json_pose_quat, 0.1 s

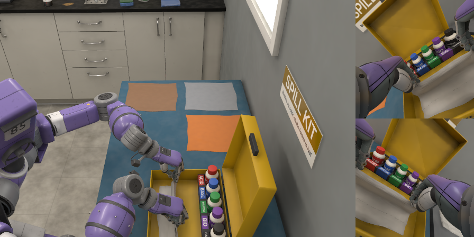R 624 -86 892, 14 0 -99, 99 0 14, 0, tips 15 44 123, 24 55 125, 6 55 124, -10 43 56. L 623 94 893, 13 0 -99, -99 -1 -13, 0, tips 14 -48 121, 23 -52 126, 3 -47 123, -12 -47 122. Base. Camera 627 -761 1838, 1 78 -62, 100 -1 0
{"right": {"position": [0.624, -0.086, 0.892], "rotation": [0.048, 0.705, 0.706, 0.050], "gripper": 0.000, "thumb": [0.015, 0.044, 0.123], "index": [0.024, 0.055, 0.125], "middle": [0.006, 0.055, 0.124], "ring": [-0.010, 0.043, 0.056]}, "left": {"position": [0.623, 0.094, 0.893], "rotation": [0.047, -0.708, 0.703, -0.048], "gripper": 0.000, "thumb": [0.014, -0.048, 0.121], "index": [0.023, -0.052, 0.126], "middle": [0.003, -0.047, 0.123], "ring": [-0.012, -0.047, 0.122]}, "base": [0.000, 0.000, 0.000]}

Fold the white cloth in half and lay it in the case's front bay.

{"right": {"position": [0.611, -0.086, 0.904], "rotation": [0.041, 0.705, 0.706, 0.044], "thumb": [0.017, 0.060, 0.116], "index": [0.022, 0.046, 0.121], "middle": [0.006, 0.047, 0.120]}, "left": {"position": [0.611, 0.094, 0.905], "rotation": [0.042, -0.708, 0.703, -0.044], "thumb": [0.020, -0.072, 0.107], "index": [0.018, -0.027, 0.114], "middle": [0.005, -0.041, 0.120], "ring": [-0.012, -0.048, 0.122]}}
